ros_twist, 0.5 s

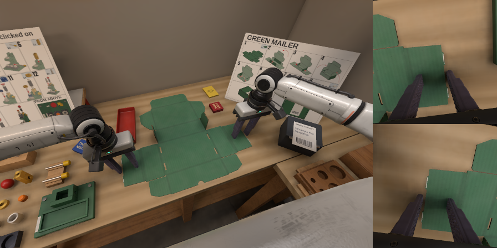R 450 -351 14, 0 6 -100, -3 100 6, 48. L 436 109 14, 1 -7 -100, -4 100 -7, 48. Base. Head -17 51. Camera 142 -22 553, 61 -18 -77, -29 -96 0

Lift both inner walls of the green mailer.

right_twist: {linear: {x: 0.000, y: 0.028, z: 0.019}, angular: {x: 0.01, y: 0.01, z: 0.00}}
right_gripper: {position: 0.048}
left_twist: {linear: {x: 0.001, y: -0.027, z: 0.019}, angular: {x: 0.00, y: 0.00, z: 0.00}}
left_gripper: {position: 0.048}
cmd_vel: {linear: {x: 0.000, y: 0.000}, angular: {z: 0.000}}
head: {pan: 0.00, tilt: 0.00}
